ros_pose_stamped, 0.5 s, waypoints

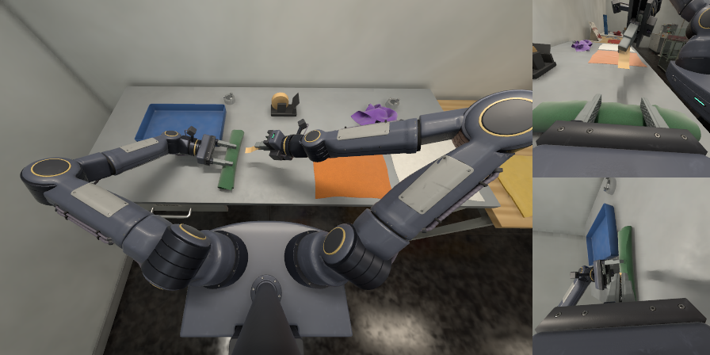R 425 24 972, 41 74 -54, -5 -57 -82, 2. L 433 136 903, -9 -97 -24, -100 9 -1, 70. Base. Head 0 63. Camera 35 0 1489, 45 0 -89, 0 -100 0
right_pose: {position: {x: 0.4245, y: 0.0245, z: 0.9720}, orientation: {x: -0.869, y: 0.120, z: -0.175, w: 0.447}}
right_gripper: {position: 0.0015}
left_pose: {position: {x: 0.4331, y: 0.1364, z: 0.9025}, orientation: {x: 0.529, y: -0.584, z: 0.417, w: 0.454}}
left_gripper: {position: 0.0703}
base: {forward: 0.0000, left: 0.0000, turn_left: 0.000}
head: {pan: -0.002, tilt: 1.100}

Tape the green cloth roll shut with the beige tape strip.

right_pose: {position: {x: 0.4307, y: 0.0577, z: 0.9576}, orientation: {x: -0.870, y: 0.121, z: -0.176, w: 0.445}}
right_gripper: {position: 0.0000}
left_pose: {position: {x: 0.4333, y: 0.1366, z: 0.9013}, orientation: {x: 0.531, y: -0.583, z: 0.416, w: 0.453}}
base: {forward: 0.0005, left: -0.0003, turn_left: 0.000}
head: {pan: -0.013, tilt: 1.085}
